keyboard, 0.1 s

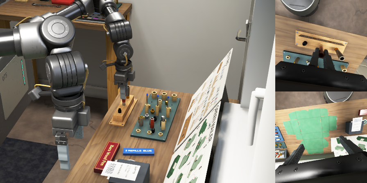R -151 639 836, 0 100 0, 14 0 99, 110. L -52 935 1592, 1 100 0, 26 0 96, 15. Base. Camera 1022, 0 50 87, 100 -1 0

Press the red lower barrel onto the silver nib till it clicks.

L> x15
